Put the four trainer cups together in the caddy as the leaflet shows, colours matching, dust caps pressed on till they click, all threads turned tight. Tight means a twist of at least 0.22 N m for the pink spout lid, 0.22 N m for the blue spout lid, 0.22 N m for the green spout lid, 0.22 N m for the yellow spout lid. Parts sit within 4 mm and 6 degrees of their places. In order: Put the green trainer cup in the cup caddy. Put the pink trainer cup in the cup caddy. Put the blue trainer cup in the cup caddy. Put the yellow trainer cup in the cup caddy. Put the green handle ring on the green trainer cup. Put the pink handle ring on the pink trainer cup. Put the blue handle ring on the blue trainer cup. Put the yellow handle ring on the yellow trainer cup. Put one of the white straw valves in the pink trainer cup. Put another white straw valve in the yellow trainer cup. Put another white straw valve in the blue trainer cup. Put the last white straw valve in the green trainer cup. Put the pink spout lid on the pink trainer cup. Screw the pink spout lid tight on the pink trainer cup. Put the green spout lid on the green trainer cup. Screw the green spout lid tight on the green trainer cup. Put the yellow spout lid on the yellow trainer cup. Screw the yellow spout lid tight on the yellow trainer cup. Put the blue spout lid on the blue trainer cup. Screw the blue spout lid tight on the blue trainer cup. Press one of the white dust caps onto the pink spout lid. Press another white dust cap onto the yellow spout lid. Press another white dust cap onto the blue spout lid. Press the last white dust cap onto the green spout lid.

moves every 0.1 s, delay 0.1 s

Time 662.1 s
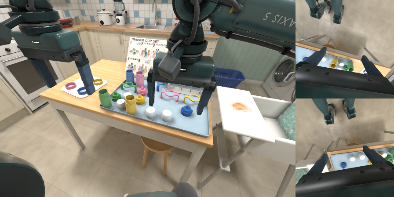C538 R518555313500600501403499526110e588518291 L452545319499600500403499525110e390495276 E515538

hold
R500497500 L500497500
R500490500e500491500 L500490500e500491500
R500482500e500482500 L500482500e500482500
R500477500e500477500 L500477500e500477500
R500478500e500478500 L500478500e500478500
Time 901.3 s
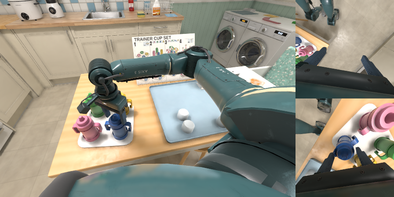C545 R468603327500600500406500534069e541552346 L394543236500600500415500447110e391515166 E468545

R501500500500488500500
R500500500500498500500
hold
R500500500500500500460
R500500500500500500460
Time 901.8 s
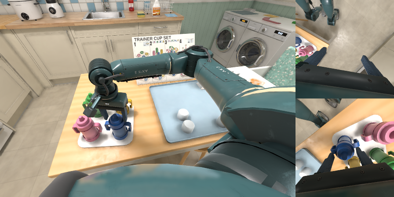C545 R468603327500600500401500513063e541552346 L394543236500600500415500447110e391515166 E468545

R500500500500500500460
R500500500500500500460
R500500500500500500460
R500500500500500500490
R500501500500503500490
R500502500500517500490
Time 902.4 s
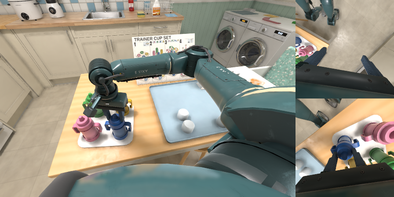C545 R468603327500600500401500514045e541552346 L394543236500600500415500447110e391515166 E468545

R500504500500533500500e500499500
R500504500500547500500e501501500
R500504500500556500500
R500504500500560499500
R500504500500559499500
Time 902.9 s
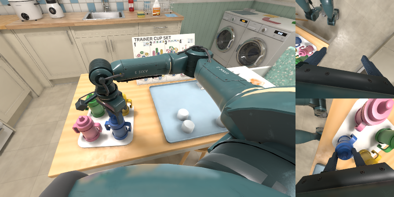C545 R468603327500600500429500570045e541552346 L394543236500600500415500447110e390515166 E468545

R500504500500559500500
R500504500501559500500
R500505500501560499500
R500505501500560499500
R500508501500559499500
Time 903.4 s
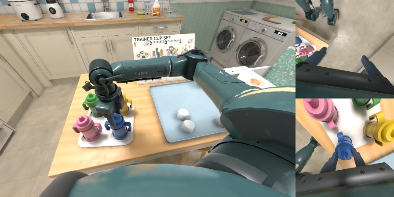C544 R468603327500600500538500592045e541556346 L394543236499600500415500447110e390515166 E468545

R500511501501560499500
R500514500501559499500
R500516501500559500500
R500516500500559500500
R500516501500559499500
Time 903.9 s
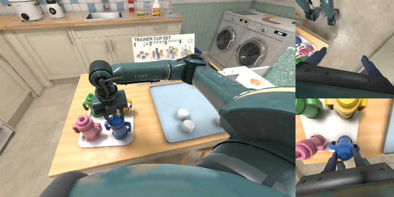C544 R468604327500600501598500520044e540559345 L394543236499600500415500447110e390515166 E468545

R500516501499559499500
R501516500500556500500
R501516501500537499500
R500516501499516499500
hold
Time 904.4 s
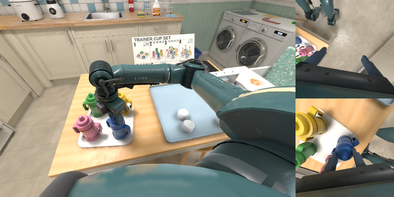C544 R468604327500600501575501434044e540563344 L394543236499600500415500447110e390515166 E468545

hold
R500508501
R500501501500500500500
R500499501500487500500
R500499501500473500500
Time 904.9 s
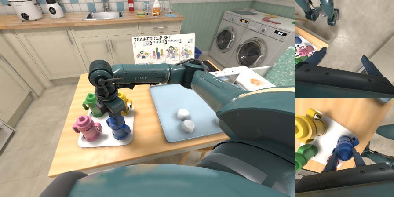C545 R468604326500600500573500432044e540563344 L394543236500600500415500447110e391515166 E468545

R500499500500466500500
R500500500500467500500
R500500500499479500500
R500500500500492500500
hold
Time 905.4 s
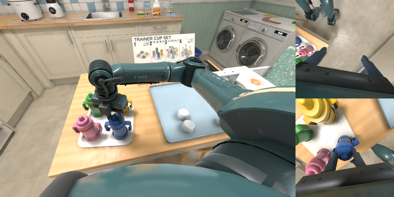C545 R468604327500600500597500476044e540561344 L394543236500600500415500447110e391515166 E468545

R500500500500500500500
hold
hold
hold
R500500500500500500518
hold
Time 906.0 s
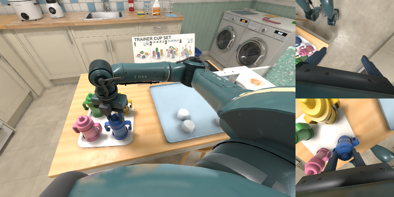C545 R468604327500600500597500477044e540561344 L394543236500600500415500447110e391515166 E468545

hold
hold
hold
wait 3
R500493500500500500510
R501484500e498489502
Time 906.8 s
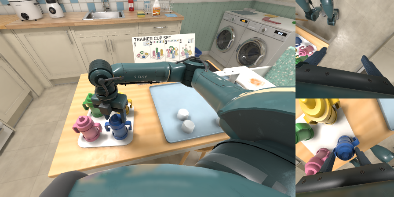C545 R468604327500600500597500477062e540560344 L394543236500600500415500447110e391515166 E468545

R502473500e501476505
R507467501e505469506
R521471502500501500500e522468506
R537481503e538478503
R551495504499501500500
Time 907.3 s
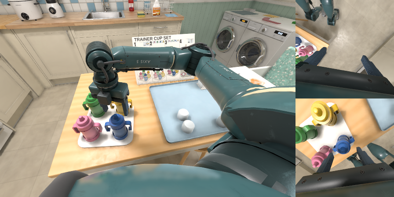C545 R474589327500600501597500477072e549547347 L394543236500600500415500447110e391514166 E468545

R558505504499502500500
R561512504
R561514505500502499500
R562516505500502499500
R562516504499502500500
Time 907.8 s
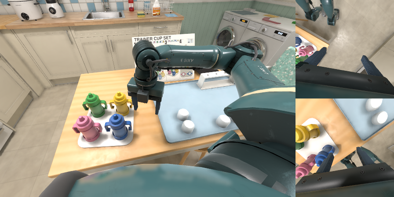C545 R502593330500600500597500474072e576548341 L394543236500600500415500447110e390515166 E468545

R561515504499502500500
R560516505500502500500
R558520505500502500500
R556526504500502500500
R543533503
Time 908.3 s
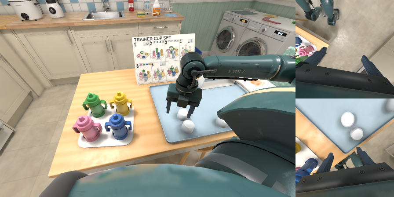C545 R538604333499600500595501470072e612541311 L394543236500600500415500447110e390515166 E468545

R529536503
R514530502
R505520500
R501509500
R500503500
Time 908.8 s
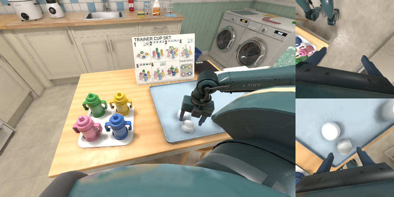C545 R549618333500600500595500470072e615539307 L394543236500600500415500447110e390515166 E468545

hold
hold
hold
R500504501
R500509502
R500515501500501500500
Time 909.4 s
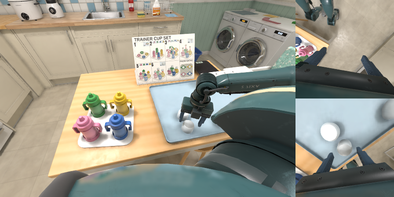C545 R549620334500600500595500470072e615539307 L394543236500600500415500447110e390515166 E468545

R501519500
R501517500
R500511500
R500505500
hold
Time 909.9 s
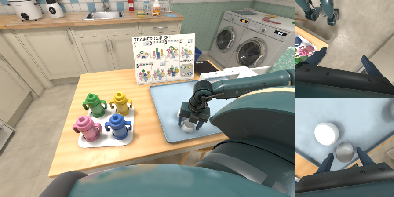C545 R549627334500600500595500469072e613541310 L394543236500600500415500447110e390515166 E468545

R500500500
hold
hold
R500500500500500500474
hold
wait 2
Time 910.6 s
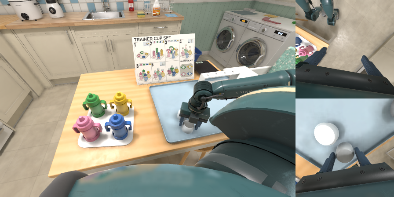C545 R549628334500600500595500469056e613541310 L394543236500600500415500447110e390515166 E468545

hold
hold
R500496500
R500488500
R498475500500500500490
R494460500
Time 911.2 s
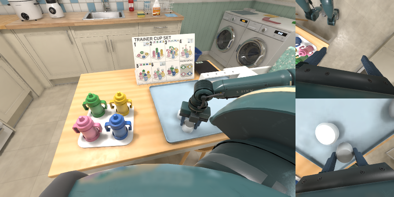C545 R549625334500600500595500469052e613540309 L394543236500600500415500447110e390515166 E468545

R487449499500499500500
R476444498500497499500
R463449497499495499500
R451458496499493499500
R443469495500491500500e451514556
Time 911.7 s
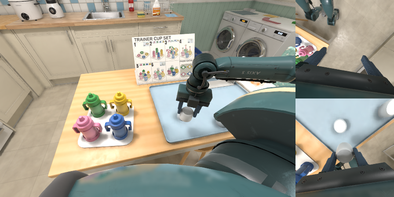C545 R539600333500600500596500472052e611541313 L394543236499600500415499447110e390515166 E468545

R437480494500489500500e440512556
R434487494500487500500e432510551
R433492494500486500490e427509542
R432493494500486500500e425505533
R432493493500486501500e425503523
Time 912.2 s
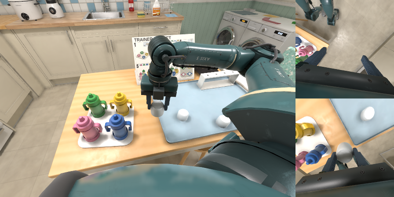C545 R506589330501600500600499493051e579548340 L394544236499600500415499447110e390515166 E468545

R432492493500485501500e429495515
R434493494500485501500e432486507
R434493494501486501500e436485501
R434493494501488501500e437488495
R434495494500489501500
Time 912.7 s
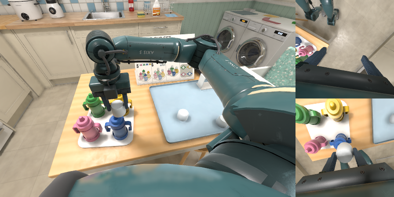C545 R470585326501600500598499520051e540544347 L394544236499600500415499447110e390515166 E468545

R433497495500490501500
R441505496501492501500
R455515497501495502500
R473521498500498502500
R489521500500499501500
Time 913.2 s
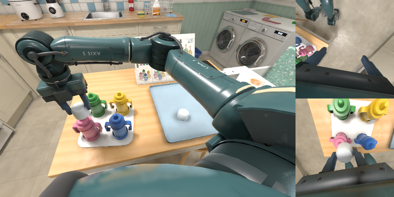C545 R439586323501600500594499535051e511542338 L394543236499600500415499447110e391514166 E468545

R498515501
R501508501
R500502501
hold
hold
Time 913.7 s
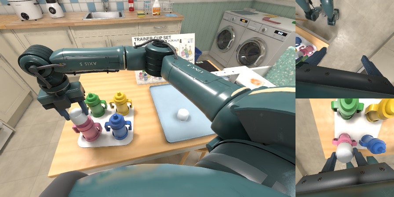C545 R435592322500600500593500536052e509545337 L394543236500600500415500447110e391515166 E468545

hold
R500504503
R499509505
R499512504
R500512501
R500513500
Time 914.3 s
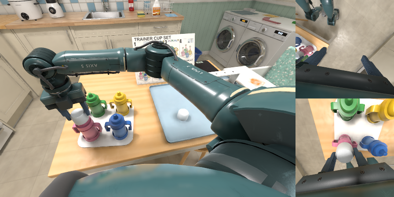C545 R435595324500600500593500536054e509546337 L394543236500600500415500447110e391515166 E468545

R500513501
R500512500
R500513500
R500513501
hold
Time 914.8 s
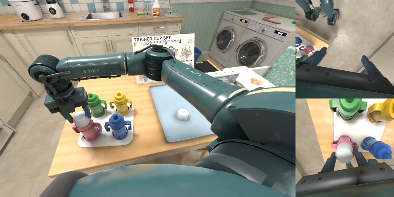C544 R435599324500600500593500536054e509548337 L394543236499600500415499447110e390515166 E468545

hold
hold
R500507500
R500503500
R500500500
R500497500
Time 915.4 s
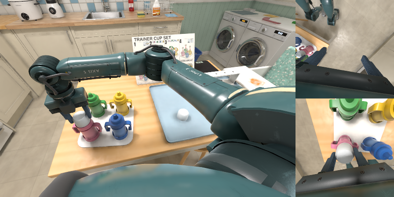C545 R435600324500600501593500536054e509548337 L394543236499600500415500447110e390515166 E468545

R500496500
hold
R500498500
hold
hold
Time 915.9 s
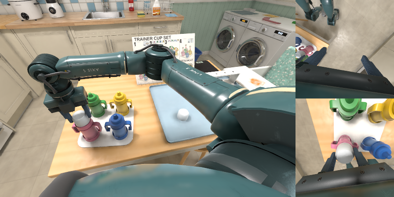C545 R435598324500600500593500536054e509548337 L394543236500600500415500447110e391514166 E468545

hold
R500502500
R500505500
hold
hold
hold
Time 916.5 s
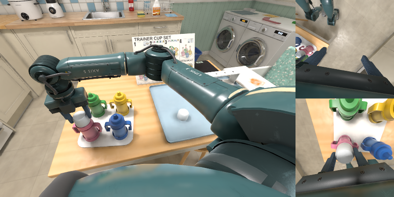C545 R435600324500600500593500536054e509548337 L394543236500600500415500447110e391515166 E468545

R500501500500500500518
hold
hold
hold
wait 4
R500493500
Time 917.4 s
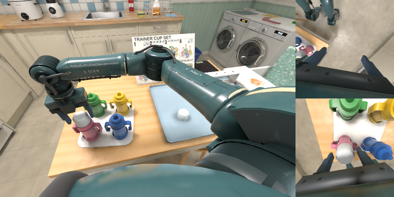C545 R435600324500600500593500536072e509548337 L394543236500600500415500447110e391515166 E468545

R501484500
R504475501
R510471503
R527477507500501500500
R545487510500502500500
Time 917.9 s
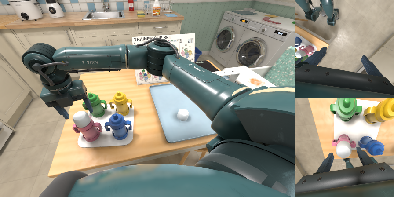C545 R438589325500600500593500536072e514543340 L394543236500600500415500447110e391515166 E468545

R557498513499503500500
R562505514499504500500
R564509515499504499500
R564509515499505499500
R564509515499505499500
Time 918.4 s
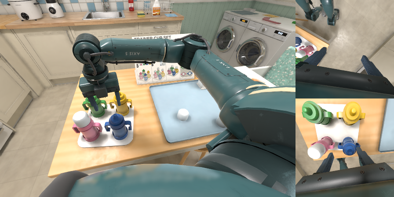C545 R466589332499600500595500531072e539545346 L394543236500600500415500447110e391515166 E468545

R564509515500505500500
R563509515500505500500
R563510515499505499500
R563510515499505499500
R563510515500505499500
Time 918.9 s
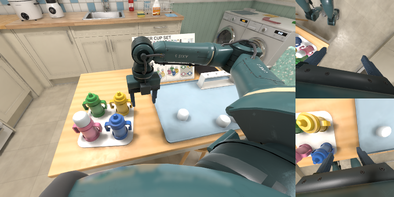C545 R503594341499600500598501521072e582547338 L394543236500600500415500447110e391515166 E468545

R562510515500505500500
R562513515500505500500
R559519514500504500500
R555527513500503499500
R542535510
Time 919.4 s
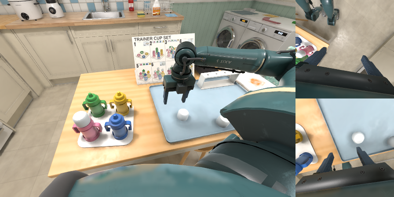C545 R533601348499600500599501513072e604544322 L394543236500600500415500447110e391515166 E468545

R529539506500501500500
R514532503
R505521502
R500511500
hold
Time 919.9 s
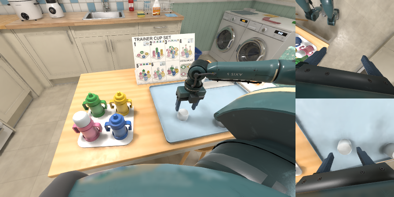C545 R546617351500600500599500511072e610543315 L394543236500600500415500447110e391515166 E468545

hold
R500500500
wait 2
R500508500
R500517500
R500521500
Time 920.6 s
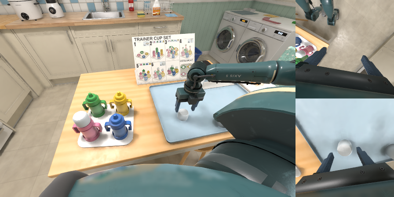C545 R546619351500600500599500511072e609544315 L394543236500600500415500447110e391515166 E468545

R500519500
R500511500
hold
R500501500
hold
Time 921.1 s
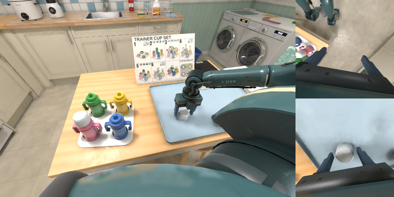C545 R546627352500600500599500511072e608545317 L394543236500600500415500447110e391515166 E468545

hold
hold
R500500500500500500474
hold
hold
hold
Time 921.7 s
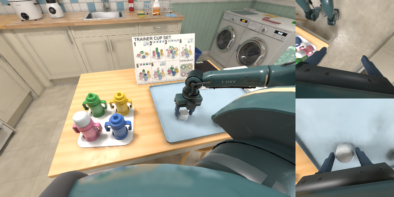C545 R546627352500600500599500511056e608545317 L394543236500600500415500447110e391515166 E468545

hold
hold
R500496500500500500491
R500489500
R496479501
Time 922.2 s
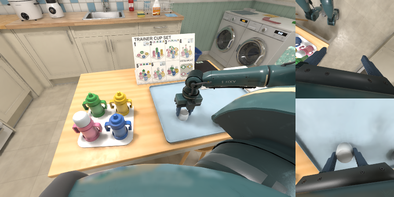C545 R546626351500600500599500511051e608545316 L394543236500600500415500447110e391515166 E468545

R490466501500499500504
R479459502500498499500
R465459504500496499500e483501522
R453464505499494500500e471503532
R446470505500492500500e461504537
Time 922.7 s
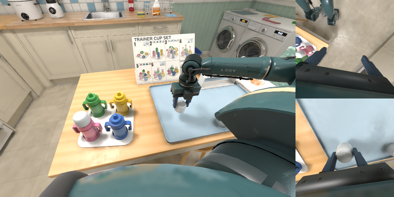C545 R538610352500600500599500514050e605545320 L394543236499600500415499447110e390515166 E468545

R444476505500491500500
R442478506500489500500
R441479506500489500500
R440479506501489500500
R441479505501489500500
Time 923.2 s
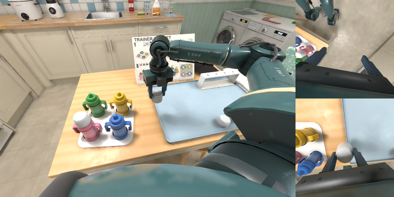C545 R508596355500600500595500531050e581547339 L394544236499600500415499447110e390515166 E468545

R442480505500489501500
R442482505500490501500e444490511 Le500500501
R445487506501492501500
R452496505501494500500
R466509504
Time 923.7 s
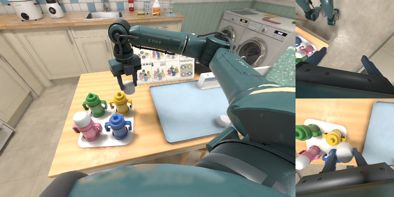C545 R477586357500600500588500548050e550543347 L394544236499600500415499447110e390515166 E468545

R481517502501499501500
R494518501
R499513501
hold
R501502500
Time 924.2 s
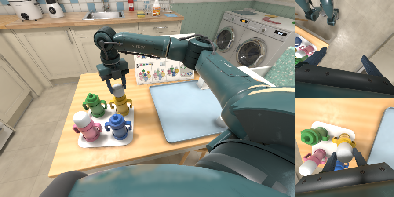C545 R467592358500600500586500551050e541545347 L394543236499600500415499447110e390515166 E468545

hold
hold
hold
R499505503
R498510505
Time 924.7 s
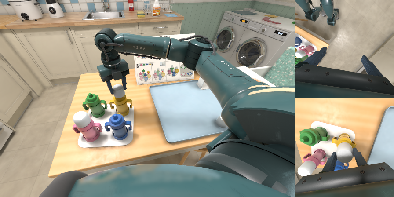C545 R467593359500600500586500551050e541546347 L394543236500600500415500447110e390515166 E468545

R498512503
R499512501
R500513500
R501514500
R501514500
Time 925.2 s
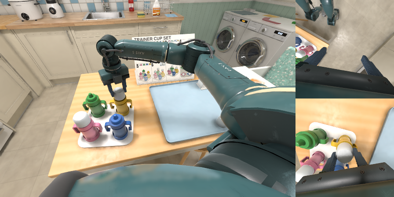C544 R466599360500600500586500551051e540548347 L394544236499600500415500447110e390515166 E468545

R501513500
R501514500
R501514500499500499490
hold
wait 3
R501509500
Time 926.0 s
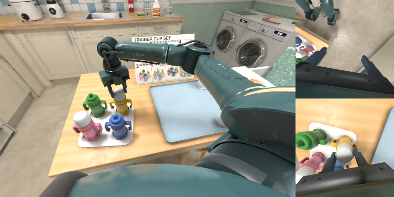C544 R466600360499600501586500551052e540549347 L394544236499600500415500447110e390515167 E468545

R501505500
R501501500
R501497500
R501496499
hold
